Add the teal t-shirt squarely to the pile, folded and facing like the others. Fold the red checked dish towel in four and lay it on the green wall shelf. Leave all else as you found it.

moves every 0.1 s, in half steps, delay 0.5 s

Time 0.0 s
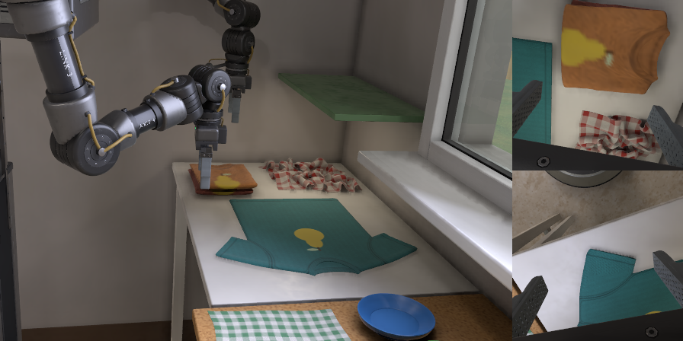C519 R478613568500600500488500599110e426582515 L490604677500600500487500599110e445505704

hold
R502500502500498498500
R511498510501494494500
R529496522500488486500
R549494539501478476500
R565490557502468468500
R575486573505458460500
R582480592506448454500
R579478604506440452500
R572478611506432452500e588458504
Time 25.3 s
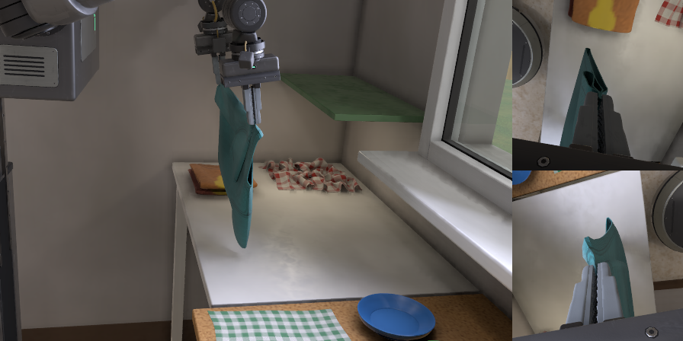C519 R503572543516599503404517479003e493482484 L482572641517598503596483521003e451482692

hold
hold
hold
hold
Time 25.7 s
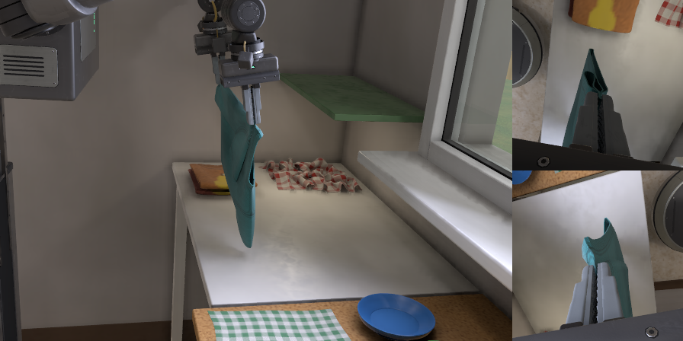C519 R503572543517598504404517479003e493482484 L481572641517598503596483521003e451482692

hold
hold
hold
hold
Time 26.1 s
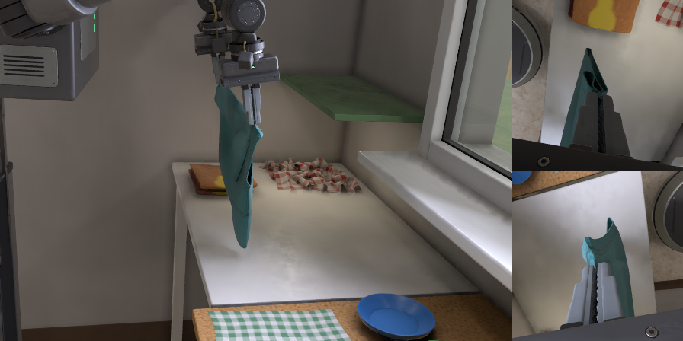C519 R503572543517598504404518479003e493482484 L481572641517598503596483521003e451482692

hold
R510506501 L510506501
R520514503 L520514505
R527522506500500498500 L527524506502500498500
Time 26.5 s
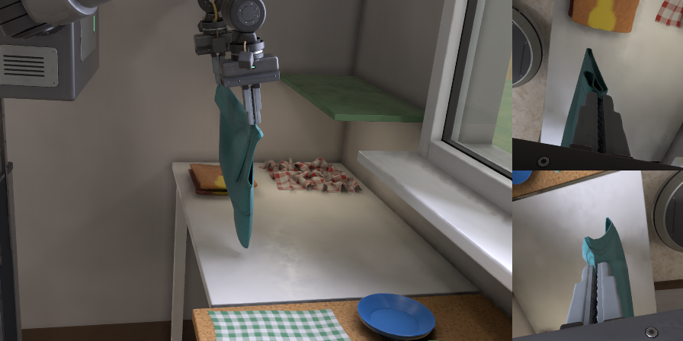C519 R503572543517598504404518479003e493482484 L481572641517598503596483521003e451482692

R531528508501500496500 L531530508503500496500
R533532509503500494500 L533532507501500494500
R531534506503500494500 L531532506501500494500
R529534506501500494500 L529532508501500492500
R529534506501500492500 L529534508501500492500
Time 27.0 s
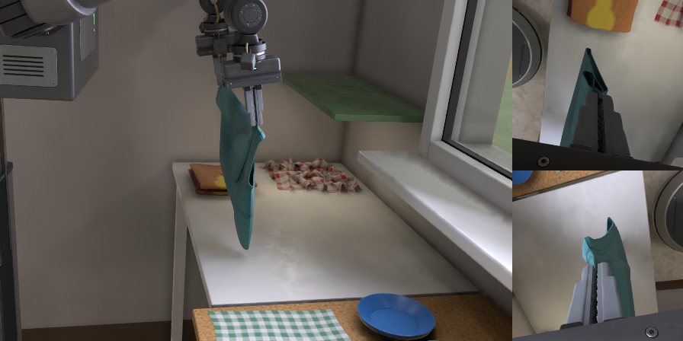C519 R505573543517598504404517479003e494483484 L483573642517598503596483521003e451483692

R529534506501500492500 L529534508501500494500
R529534506503500494500 L529534506503500494500
R529534506501500494500 L529534506503500494500e513520496
R531534506501500494500 L529534506501500492500e511520495
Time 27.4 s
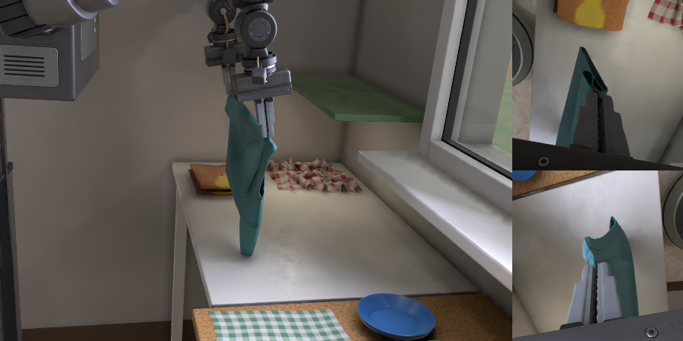C519 R512580545520598505404521479003e497490486 L490581643520598504596479521003e455490692

R529534508501500492500 L531532506501500492500
R529534508503500492500 L529534508501500492500
R529534506503500492500e505524509 L529534508501500494500
R532532504501500494500 L529534506501498494500
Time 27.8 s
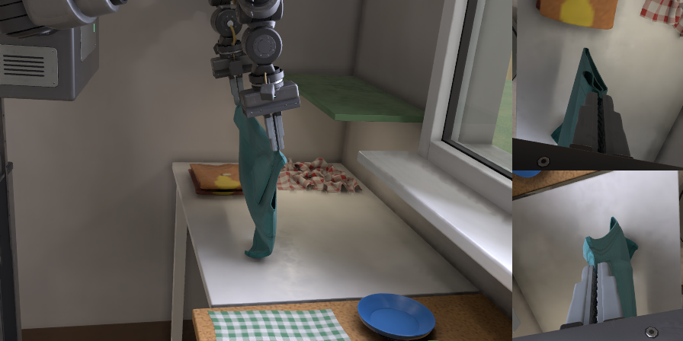C519 R518587546524597505405525479003e498496487 L496588645524597505595475521003e458495691

R529532506501500494500 L531532506501500494500
R529534506501500494500 L529534506501500492500
R529534508503500494500 L529534508501500492500
R531532508503500492500 L529534508503500492500
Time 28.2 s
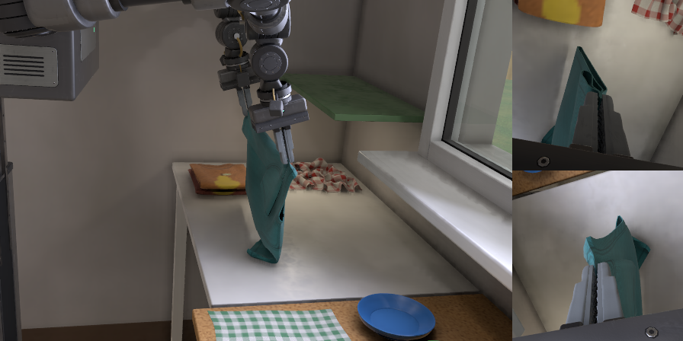C519 R524595547528596506406529479003e500502489 L502595646528596506594471520003e460500690

R529534506501500492500 L531532506503500494500
R529534506501500492500 L532534504501500494500
R529534506501500494500 L529534506501500494500
R531534506503500494500 L529534508501500492500
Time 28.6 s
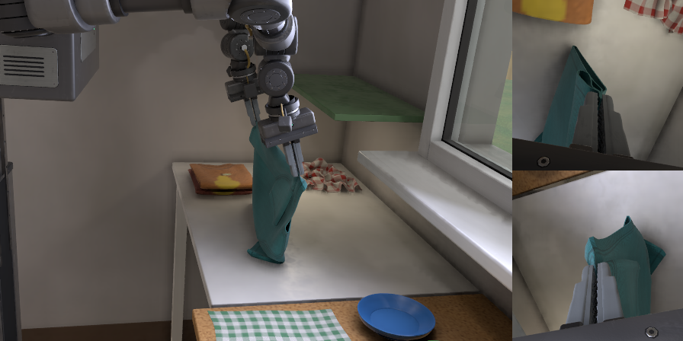C519 R530601548531595507407532480003e501505491 L508600647531595506593468521003e461505690

R529534506503500494500 L529534508501500492500
R529534506501500492500 L529534508501500492500e509520491
R529534506501500492500 L529532506501500494500
R527530506501500494500 L527530506501500494500
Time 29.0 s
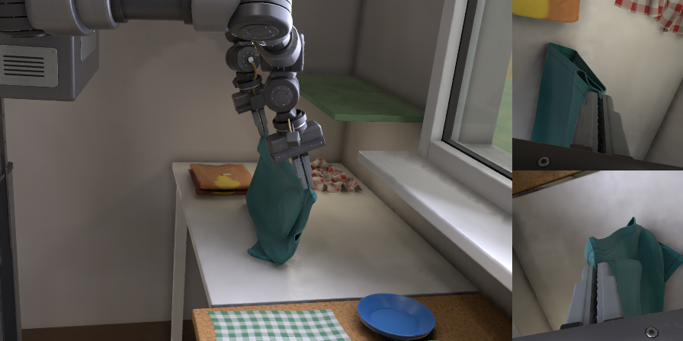C519 R536608550535593507409536480003e501512493 L514607648535593508591464520003e463511688

R518520504 L518520504
hold
R500500500 L500500500
hold
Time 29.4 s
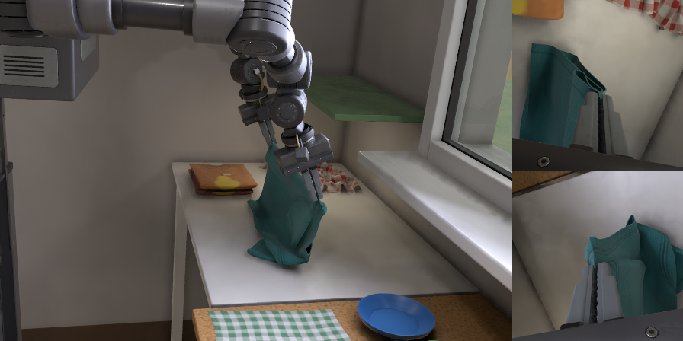C519 R542614551539592509410540480003e502518495 L520615650539592508590460520003e465516687

hold
hold
hold
hold
